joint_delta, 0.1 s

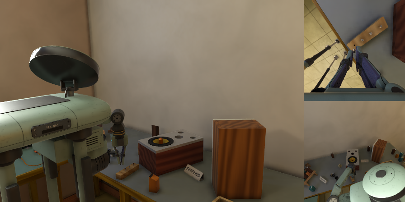R joints -101 105 68 143 64 91 -105, 471 113 105, 1 0 -100, 87 -50 0, 7. Torso joints 604. Base. Camera -332 -899 701, 71 67 -21, 69 -73 -3

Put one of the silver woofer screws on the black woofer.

R496547431447416526447493 B500500500
